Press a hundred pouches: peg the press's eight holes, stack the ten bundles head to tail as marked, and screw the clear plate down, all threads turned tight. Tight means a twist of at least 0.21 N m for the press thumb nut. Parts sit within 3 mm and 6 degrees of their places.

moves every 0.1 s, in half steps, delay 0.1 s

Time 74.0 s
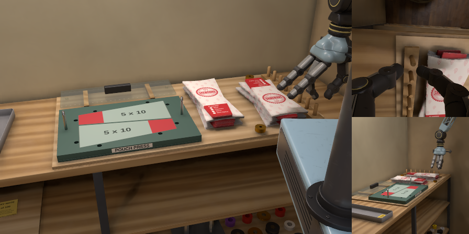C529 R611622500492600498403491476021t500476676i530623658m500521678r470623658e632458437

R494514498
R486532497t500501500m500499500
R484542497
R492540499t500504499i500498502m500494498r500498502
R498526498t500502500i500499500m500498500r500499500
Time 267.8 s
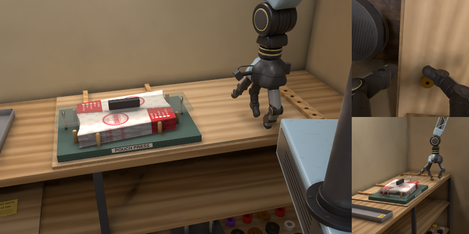C529 R564631481500600499472501596043t500466676i530625657m500532678r470624657e585457436

R507500511i500502498
R518500528
R530500547500502498500i500505496
R537500557i500504496
R534500553i500502498
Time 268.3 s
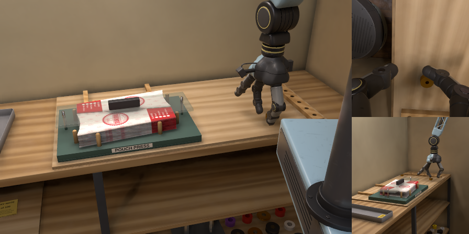C529 R568631487501600499473501596043t500466676i530624658m500532678r470624657e587458439

R527502540
R516500523502502500500
R505500510
hold
hold
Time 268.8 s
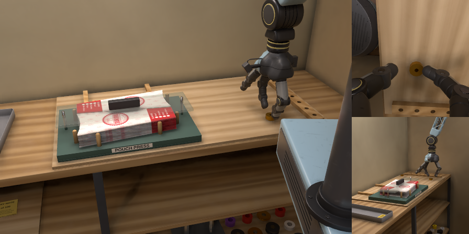C529 R572631495501600500474501597043t500466676i530625657m500532678r470624657e591460442

hold
R511512515
R520528530t500502500m500498500
R520542530i500499501m500497499
R509542513t500505499i500495504m500493498r500497503
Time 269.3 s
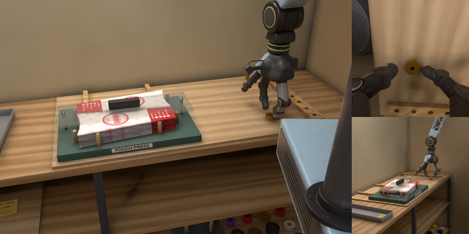C529 R574634498501600500474501597041t500466676i530625657m500531678r470624657e591462445

R502526502t500503500i500499500m500498500r500501500
R500510500t500505500i500501499m500497501
Rt500504500m500498501
Rt500505500m500496500
Rt500505500m500495500
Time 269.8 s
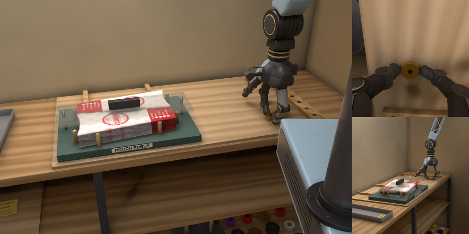C529 R575639499501600499474501597032t500470676i530625657m500526678r470625656e591466450

Rt500505500
Rt500502499m500498499
Rt500505498i500496503m500494498r500497502
Rt500508497i500493506m500489496r500493506
R500498500t500509497i500493506m500488496r500493506
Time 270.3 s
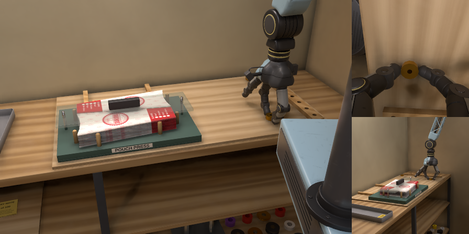C529 R575639499501600499474501597028t500472676i530623658m500523678r470623658e591466450

R500480500t500510497i500492506m500488496r500492506
R498456500500496500500i500492506r500492506
R488426501500480500500i500492506r500492506
R470410502500462500500t500508498i500492505r500492505
R433414505500450500500i500492505r500492505
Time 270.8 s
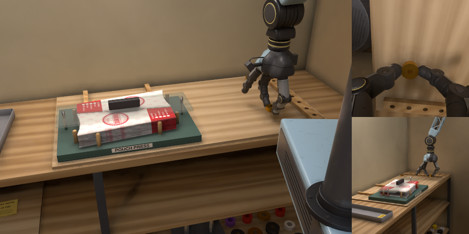C529 R574629499501600500466500594026t500473675i530612667m500523677r470612667e592462445

R399428504500444500500i500492505r500492505
R375448506498440500500i500492505r500492505
R367460507498438500500i500492505r500492505
R365476509498440500500
R363488509500440500500
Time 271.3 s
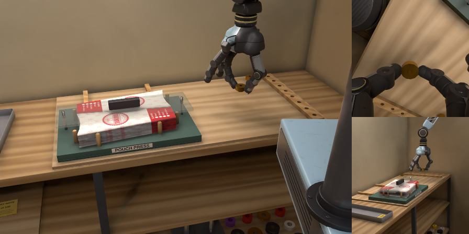C529 R547614501501600499425501566026t500473675i530600674m500523677r470600674e589457438

R363496509500440502500
R367500507500444502500
R383500506500456502500
R403504504502472500500
R434510503502486502500
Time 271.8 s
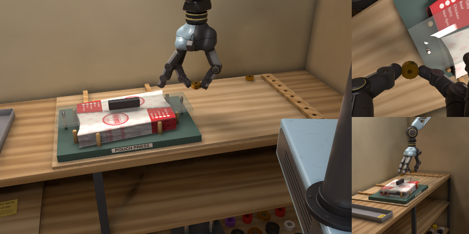C529 R515613503502600499403502526026t500473675i530598675m500523677r470598676e578465445

R462518503
R484514503
R496508500
hold
hold
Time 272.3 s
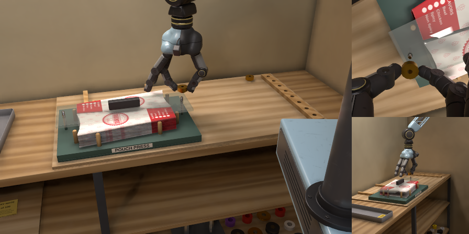C529 R507616503501600500402501522026t500473675i530598675m500523677r470598676e572470448

hold
R500498500
hold
hold
R500498500
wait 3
R500500496
R501500492
R499502488
